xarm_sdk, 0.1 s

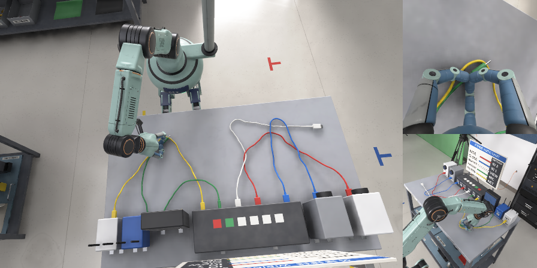R 473 -35 4, -31 35 -88, 38 90 23, 1, tips 0 -9 130, 6 3 129, -8 4 130. Base. Camera 846 165 948, -39 -3 -92, 8 99 -7
arm.set_servo_cartesian([473.2, -35.3, 3.6, 165.7, -24.2, 163.1])
arm.set_gripper_position(4)
arm.move_thumb(0.0, -9.5, 130.1)
arm.move_index(5.9, 3.2, 129.2)
arm.move_middle(-7.7, 4.2, 129.8)
base.move(0.0, 0.0, 0.0)

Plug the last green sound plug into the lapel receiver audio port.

arm.set_servo_cartesian([473.4, -34.7, 2.3, 165.5, -24.2, 163.2])
arm.set_gripper_position(25)
arm.move_thumb(0.0, -12.5, 132.9)
arm.move_index(4.6, 2.9, 133.0)
arm.move_middle(-10.5, 6.3, 132.6)
base.move(0.0, 0.2, 0.0)
